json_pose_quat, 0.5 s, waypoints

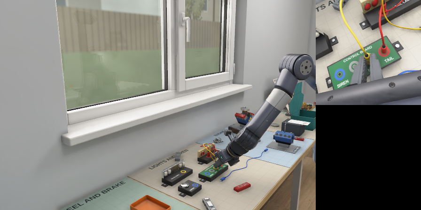R 486 403 803, 65 -19 -74, -25 -97 3, 9. Base. Camera -47 1392 1327, 65 -73 -22, -75 -66 -2
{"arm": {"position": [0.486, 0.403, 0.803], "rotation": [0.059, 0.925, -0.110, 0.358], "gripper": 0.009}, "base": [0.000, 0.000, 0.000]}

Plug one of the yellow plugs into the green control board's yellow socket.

{"arm": {"position": [0.486, 0.402, 0.804], "rotation": [0.060, 0.925, -0.114, 0.357], "gripper": 0.019}}
